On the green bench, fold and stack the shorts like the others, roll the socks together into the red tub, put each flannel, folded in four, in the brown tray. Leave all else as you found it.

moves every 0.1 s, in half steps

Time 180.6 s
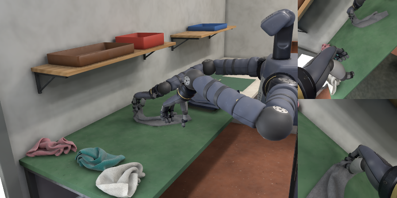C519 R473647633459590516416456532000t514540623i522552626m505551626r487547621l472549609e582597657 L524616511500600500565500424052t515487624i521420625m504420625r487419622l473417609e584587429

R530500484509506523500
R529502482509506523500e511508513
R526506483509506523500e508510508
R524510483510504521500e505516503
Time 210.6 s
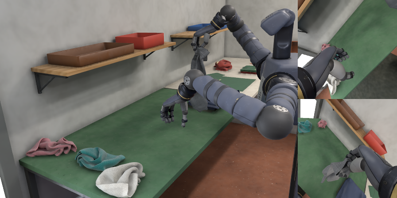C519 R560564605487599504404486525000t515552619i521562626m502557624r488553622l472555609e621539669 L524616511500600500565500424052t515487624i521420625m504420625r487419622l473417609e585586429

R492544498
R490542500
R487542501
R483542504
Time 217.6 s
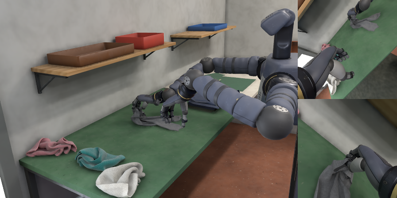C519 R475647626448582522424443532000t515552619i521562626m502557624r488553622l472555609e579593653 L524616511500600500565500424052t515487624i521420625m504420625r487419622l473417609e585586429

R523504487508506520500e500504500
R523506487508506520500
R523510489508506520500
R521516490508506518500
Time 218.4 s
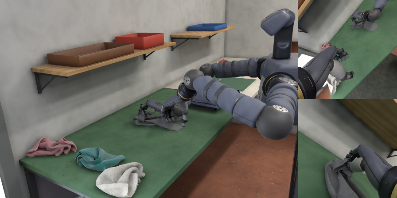C519 R483651623431563535444423529000t515553619i521562626m502557624r488553622l472555609e579602651 L524616511500600500565500424052t515487624i521420625m504420625r487419622l473417609e585586429

R509512496505502507500
hold
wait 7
Rt506526483i499473488
R500500498t504515491i499480492m502493497r500502500l500502500
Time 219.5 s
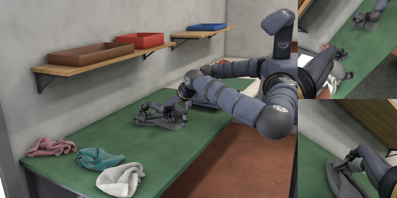C519 R484651622430561536445421528000t515553619i521562626m502557624r488553622l472555609e578604650 L524616511500600500565500424052t515487624i521420625m504420625r487419622l473417609e585586429

R505498495495502493500t501489503i500497498m502505500r499512500l500508500
R510500490493502486500t500473505i500507499m501512500r500517500l500515500e499476506
R515500489491502484500t500470505i500509499m501513500r500513500l500511500
R515502489491500484500t499474503i500510500m500510500r500508500l500509500
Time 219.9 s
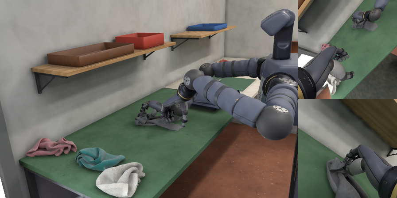C519 R486651621435568534440427532020t516532623i521566625m504567625r488568622l472568609e578601651 L524616511500600500565500424052t515487624i521420625m504420625r487419622l473417609e585586429

R514502491491500484500t499490501i500504501m500504501l500505500
R515502489492500482500t500499500m500500501
R515502489492500482500i500499500
R513502489491500484500m500499500
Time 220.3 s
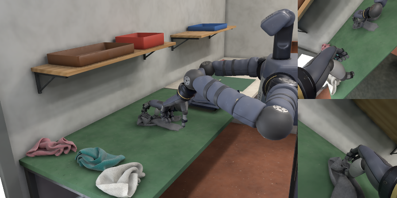C519 R489651619445578529431437536032t515523624i521570626m504570626r487571622l472572609e579599653 L524616511500600500565500424052t515487624i521420625m504420625r487419622l473417609e585586429

R513502489491500484500
R512502490491500484500
R514502491491500484500e503478507
R515502489491500484500
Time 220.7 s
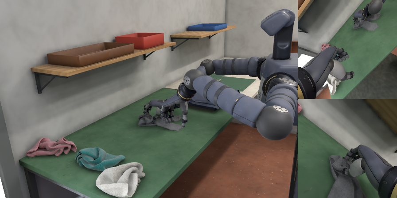C519 R493652616454586524424448540031t515523624i521570625m504570625r487571622l472572609e580596655 L524616511500600500565500424052t515487624i521420625m504420625r487419622l473417609e585586429

R515502489492500482500
R512502490491500484500
R507502495494500490500
hold
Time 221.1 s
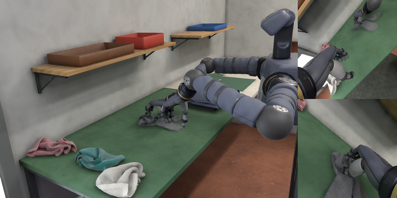C519 R496652614463591519420458542031t515523624i521570625m504570625r487571622l472572609e580594656 L524616511500600500565500424052t515487624i521420625m504420625r487419622l473417609e585586429

hold
R500502498
R502500498500498498500i500501500m500501500l500501500
R512492503499492496500
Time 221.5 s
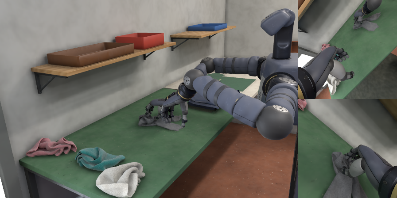C519 R496652614464592519418460542032t515523624i521570625m504570625r487571622l472573609e581594656 L524616511500600500565500424052t515487624i521420625m504420625r487419622l473417609e585586429

R523482507498486491500t500499500i500502500m500502500r500502500l500502500
R530478511496482489500
R532478511497480487500t500497500i500502500m500502500r500502500l500502500
R534482512497478487500e537464543
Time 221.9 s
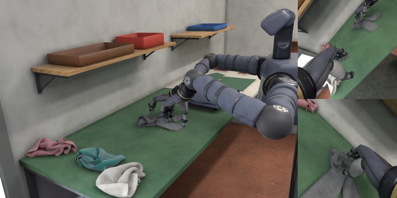C519 R503647616470595512410468531035t515522624i521572625m504572625r487573622l472575609e586590664 L524616511500600500565500424052t515487624i521420625m504420625r487419622l473417609e585586429

R536482512495478485500t500497500i500502500m500502500r500502500l500503500
R540486515496476483500i500502500l500502500
R543490518496472483500t500498500i500503500m500502500r500503500l500502500
R547494521495472485500i500502500m500502500
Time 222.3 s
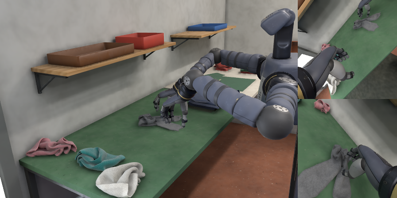C519 R512644619480598505403479514040t515519624i521575625m504574626r487575622l472577609e595584673 L524616511500600500565500424052t515487624i521420625m504420625r487419622l473417609e585586429

R547498521495472485500t500498500i500502500m500502500l500502500
R547504521500470484500
R545510520501470486500t500498500i500501500m500501500r500501500l500502500
R543514520501472488500e544484524
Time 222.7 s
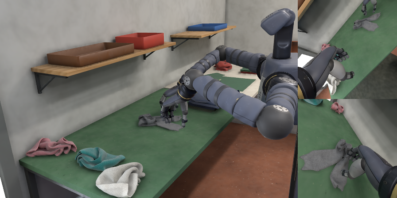C519 R523645624489599501401490492044t515517624i521576625m504576626r487577622l472579609e606582681 L524616511500600500565500424052t515487624i521420625m504420625r487419622l473417609e585586429

R543518520501474488500i500501500m500501499r500501500e542482522
R539520519500476490500
R535522518500476490500t500499500i500501500m500501500r500501500l500501500
R533524518500478490500
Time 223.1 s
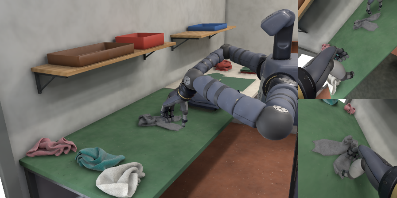C519 R531649628497600500403497474045t515517624i521577625m504577625r487577622l472580609e614580685 L524616511500600500565500424052t515487624i521420625m504420625r487419622l473417609e585586429

R529522517502482492500
R518516510501490494500
R506506501500496498500
hold
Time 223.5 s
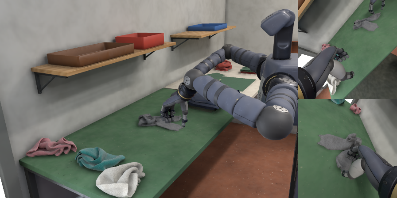C519 R535651630500600500405500468046t515516624i521577625m504577625r487578622l472580609e617581686 L524616511500600500565500424052t515487624i521420625m504420625r487419622l473417609e585586429

hold
R497496497500492500500
R497490493500482500500
R498486491500478500500
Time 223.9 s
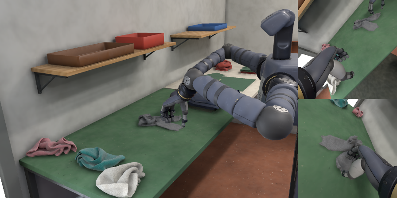C519 R534649629500600500408500460046t515516624i521577625m504577625r487578622l472580609e617580686 L524616511500600500565500424052t515487624i521420625m504420625r487419622l473417609e585586429

R498486491500476500500t500501500l500499500
R495486493500476500500i500499500
R496488491500476498500i500500501r500499500
R496488489500476498500t501505500i500498500m500498500
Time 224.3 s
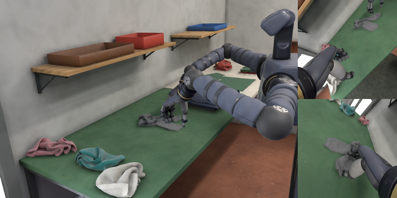C519 R534646627500600501417501444045t515517624i521577626m504577625r487577622l472579609e616580686 L524616511500600500565500424052t515487624i521420625m504420625r487419622l473417609e585586429

R496488489498474500500t500500501i500499500m500499500
R496488489498474500500
R494488488500472500500t500499500l500499500e491496496
R495490487500470500500
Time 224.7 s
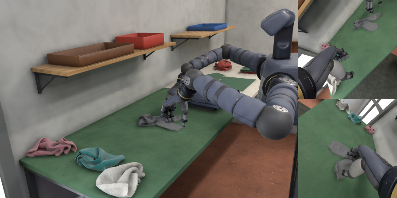C519 R533643625500600500430500429043t515518625i521576625m504576625r487577622l472579609e614581685 L524616511500600500565500424052t515487624i521420625m504420625r487419622l473417609e585586429

R495492487500470500500i500499500m500499500r500499500
R495496485500470500500
R495496485500468500500
R493498484500466500500
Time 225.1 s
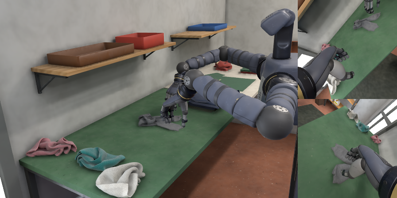C519 R532641622500600500448500414042t515518624i521575625m504575625r487576622l472578609e610583683 L524616511500600500565500424052t515487624i521420625m504420625r487419622l473417609e585586429

R492502482500466500500
R491504477500466500500
R491504475500466500500e466504478
R491504475500464500500e464500476
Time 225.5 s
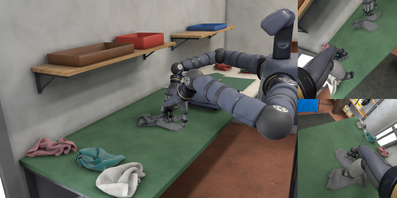C519 R530641617500600500472500404042t515518624i521575625m504575625r487576622l472578609e603586679 L524616511500600500565500424052t515487624i521420625m504420625r487419622l473417609e585586429

R490504473500464500500
R490506473500464500500
R490508473500464498500
R490508473500464500500
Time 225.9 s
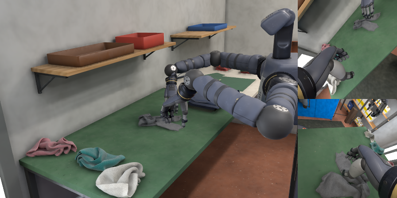C519 R528642611500600500499500400042t515518624i521575625m504575625r487576622l472578609e595588673 L524616511500600500565500424052t515487624i521420625m504420625r487419622l473417609e585586429

R492508474502464500500
R493508478502466500500
R492508480500466500500e467498464 Le497498503
R493508484500466500500e469498464
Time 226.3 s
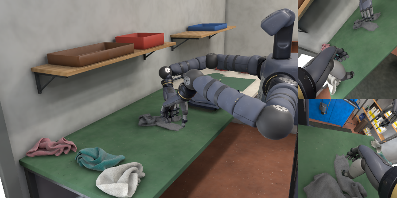C519 R527644607500600500525500403042t515518624i521575625m504575625r487576622l472578609e587590665 L524616511500600500565500424052t515487624i521420625m504420625r487419622l473417609e585586429

R495508487500468500500e473500465 Le496504501
R497512487500470500500e474502468
R498516489500470498500e475502466
R498516491500470498500
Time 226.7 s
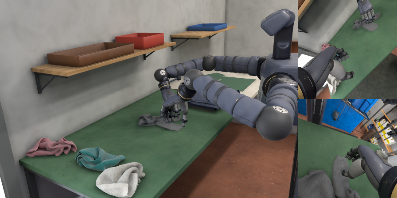C519 R526646605501600500546500411042t515518624i521575625m504575625r487576622l472578609e582591658 L524616511500600500565500424052t515487624i521420625m504420625r487419622l473417609e584587429

R498518491500472500500
R498520491500474500500
R497520493500474500500
R497522493500474500500
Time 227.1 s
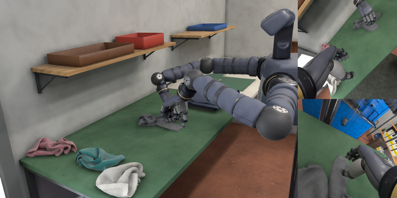C519 R526649603501600500561499421042t515518624i521575625m504575625r487576622l472578609e578593651 L524616511500600500565500424052t515487624i521420625m504420625r487419622l473417609e584587429

R497522493500476500500
R499520494500478500500
R499520496500478500500
R498522498500478500500
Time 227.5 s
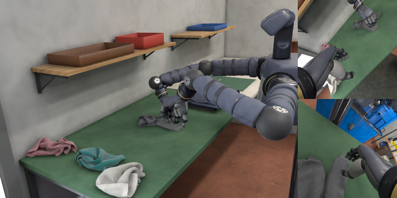C519 R525653602501600499574499433042t515518624i521575625m504575625r487576622l472578609e575596645 L524616511500600500565500424052t515487624i521420625m504420625r487419622l473417609e584587429

R498520498500478498500
R500512498
R500506498500496500500
hold
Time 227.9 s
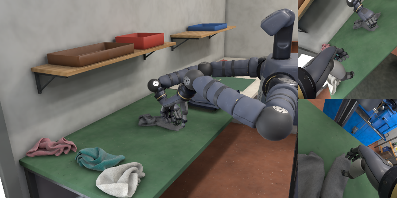C519 R525655602502600499580498441042t515518624i521575625m504575625r487576622l472578609e573597642 L524616511500600500565500424052t515487624i521420625m504420625r487419622l473417609e584587429

hold
hold
R498510500
R498520500
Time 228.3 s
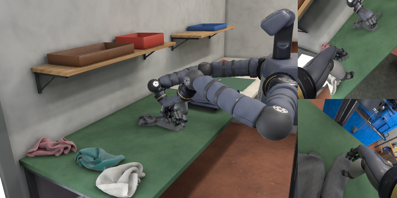C519 R525657602501600499580498440042t515518624i521575625m504575625r487576622l472578609e573598641 L524616511500600500565500424052t515487624i521420625m504420625r487419622l473417609e584587429

R500524500
R500520500
R500514500
R500510500
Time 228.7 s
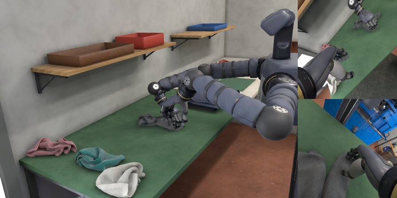C519 R525660602501600499580498441042t515518624i521575625m504575625r487576622l472578609e573600641 L524616511500600500565500424052t515487624i521420625m504420625r487419622l473417609e584587429

R500508500
R500508500
R500508500
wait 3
Rt500500501
Rt500503500i500498500m500497500r500497500l501497500
Rt501511498i500494499m500497499r500493500l501493500
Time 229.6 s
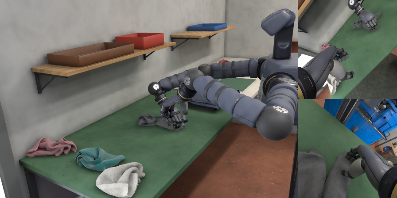C519 R525660602501600499580499440040t515519624i521574625m504574625r487575622l472577609e573600641 L524616511500600500565500424052t515487624i521420625m504420625r487419622l473417609e584587429

Rt502525494i500487497m500493498l500493500
Rt503530491i499484496m500492498r500495500l500494500
Rt502525492i499486497m500492499r500496500l500496500
Rt501511497m500493500r500495500l500495500
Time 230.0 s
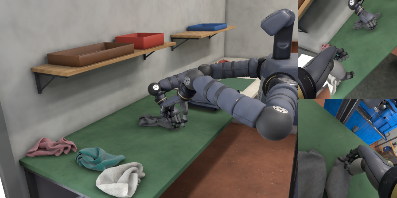C519 R525661602501600499580498440002t517546618i520560623m504565623r487568622l473569609e573601641 L524616511500600500565500424052t515487624i521420625m504420625r487419622l473417609e584587429

R498506500t499499502i500497500m500496500r500494500l500494500
Rt499495503i500498501m500498501r500494500l500494500
Rt499493503i501499501r500495500l500495500
R500508500t499492503r500496499l500496500
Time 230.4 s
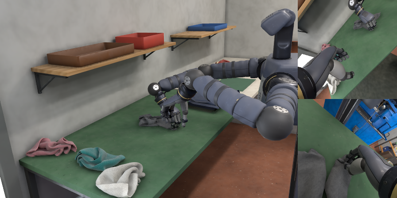C519 R525661602501600499580498440003t516542620i520559624m504562624r487561622l472563609e573601640 L524616511500600500565500424052t515487624i521420625m504420625r487419622l473417609e584587429

Rt499493503i500501501m500500501r500497499l500497500
Rt499494502i500502501
R498508502t499494502m500501501
Rt499493502i500504501m500502501r500501500l500502500
Rt499491502i500507501m500504501r500506501l500506500
R500508500t499489502i500508501m500506501r500509500l500508500
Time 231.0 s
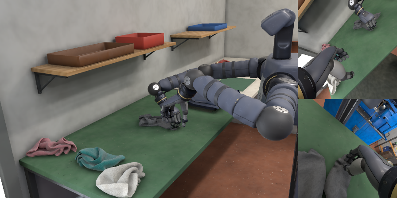C519 R525661602501600499580498440012t515536623i521562625m504563625r487562622l472564609e573601640 L524616511500600500565500424052t515487624i521420625m504420625r487419622l473417609e584587429

Rt500489502i500507501l500508500
R498508502t500489502i501505501m500505501
R498508502t500495502m500502501r500498500l500499500
Rt500503500i500498500m500499500r500494500l500494500
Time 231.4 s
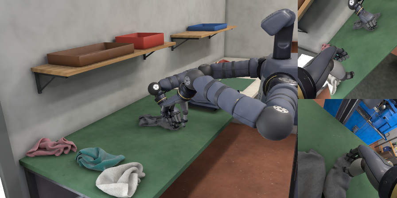C519 R525660601501600499580499441022t515530624i521567625m504568625r487566621l472569609e573600640 L524616511500600500565500424052t515487624i521420625m504420625r487419622l473417609e584587429

R500508502t501511498i500494499m500496499
R500508502t501518494i499490497m500494498
Rt502519493i500490497m500494498
Rt502521491i499488496m500493498r500499500l500499500
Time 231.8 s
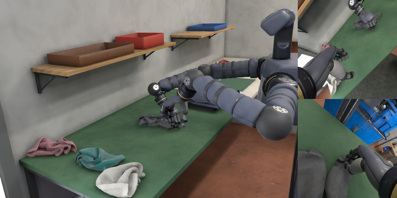C519 R525661602501600499580498440001t516544620i521559623m504562624r487561621l472564609e573601641 L524616511500600500565500424052t515487624i521420625m504420625r487419622l473417609e584587429

Rt502514494i500491497
R500506500t502512495r500498500l500498500
Rt501509497i500492498m500497500r500497500l500497500
R498508500t500504499i500495499m500499500
Rt500505499i499494499m500498500
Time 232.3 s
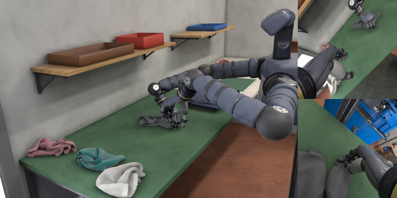C519 R525661602501600499580498440000t516545620i521560624m504560624r487558621l472561609e573601640 L524616511500600500565500424052t515487624i521420625m504420625r487419622l473417609e584587429

Rt501509496i499491497m500496499r500498500l501498500
R500508500t502514494i499489497m501495499
Rt504525486i499483493m501492497
Rt504528483i499481492m501491496l500499500
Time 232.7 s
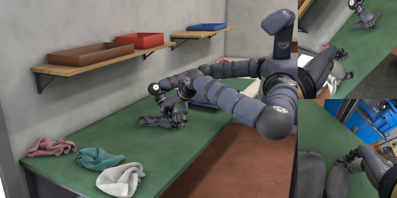C519 R525661602502600499580498440000t516546621i520559625m504558624r487557621l473559609e573601640 L524616511500600500565500424052t515487624i521420625m504420625r487419622l473417609e584587429

Rt505531481i499479491m500490496r500499500
Ri500478490l500499500
Rt506531480r500498500l500499500
Rt507532480i504476490m501490495l500498500
hold
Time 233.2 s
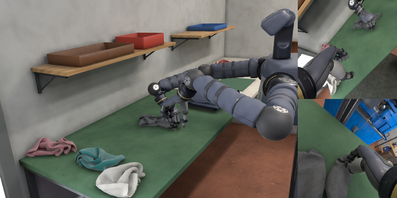C519 R525661602501600499580498440000t514546621i517560625m504558624r487555621l473557609e573601641 L524616511500600500565500424052t515487624i521420625m504420625r487419622l473417609e584587429

hold
Rm501489495r500499500
Ri502475489
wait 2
Rl500499500
hold
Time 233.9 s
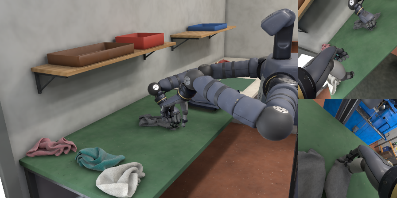C519 R525660601501600499580498440000t516547621i520560625m504557624r487554621l473556609e573601640 L524616511500600500565500424052t515487624i521420625m504420625r487419622l473417609e584587429

R500502502502502500500
R500482500502510500500
R501460496502518500500
R501446494500522502500t505531480
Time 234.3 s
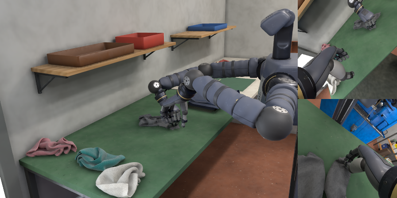C519 R525656601501600500576499435000t516548621i521561625m504557624r487554621l472555609e574599643 L524616511500600500565500424052t515487624i521420625m504420625r487419622l473417609e584587429

R503446495500522502500
R503450495500522500500m500489495r500499500
R502452492500524500500i499474489e512464527
R502456492502524500500
